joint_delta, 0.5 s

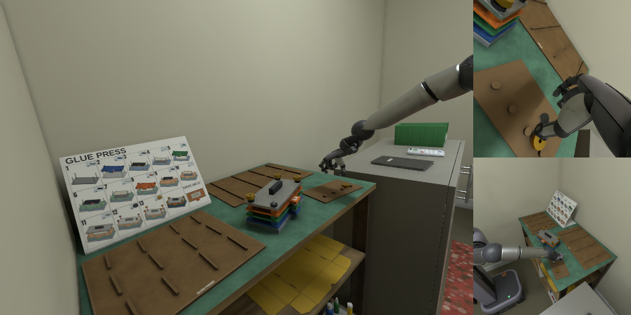R joints 150 41 -1 94 -43 -19 1, 554 -335 67, 0 0 -100, 100 4 0, 22, tips 13 15 91, 13 64 92, 5 36 62, -9 34 55. Torso joints 629. Base. Camera 155 427 366, 77 -59 -24, -62 -78 -10

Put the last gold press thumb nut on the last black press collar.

R547572441517445501492499t500500500i501500500m500500500r500500500 B500500500
